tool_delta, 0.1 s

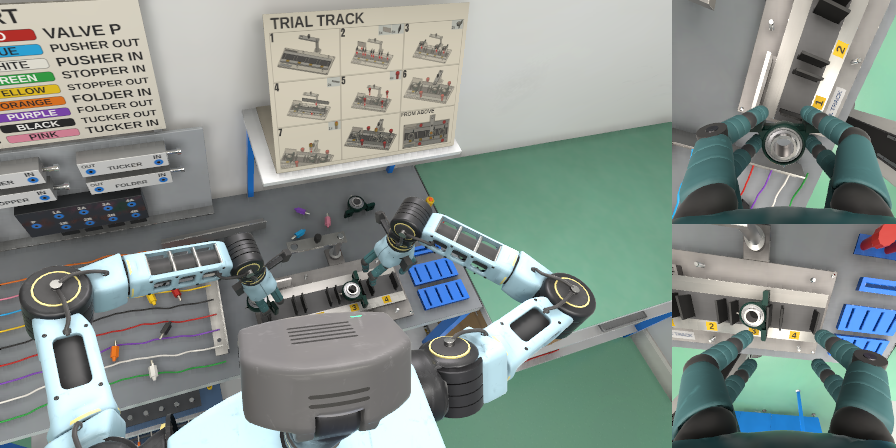R 265 960 485, 0 100 -1, 90 0 43, 63, tips 18 -40 131, 19 40 131, -19 40 131, -19 -40 131. L -9 1009 422, 21 98 6, 59 -7 -80, 33, tips 19 25 131, 19 -24 131, -19 -30 132, -19 30 132. Base. Camera 1107, 13 84 52, 99 -15 0

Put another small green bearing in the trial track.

R500500500500500500501t500500500i500500500m500500500r500500500 L543530519499506533501t500500500i500500500m500542481r500458481 B500500500
